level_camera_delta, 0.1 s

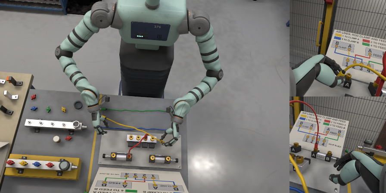R -130 1192 352, 52 81 -28, -25 -17 -95, 21, tips 13 23 104, 18 56 106, 3 56 105. L 165 1160 281, -74 50 -45, -46 12 88, 10, tips 12 -27 104, 18 -50 105, 3 -50 105. Base. Camera 2120, 6 91 41, 100 -6 0

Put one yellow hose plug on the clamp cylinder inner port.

R500500500500500500499t500500500i500500500m500500500 L488495478495494517490t503479491i499513495m500508497 B500500500
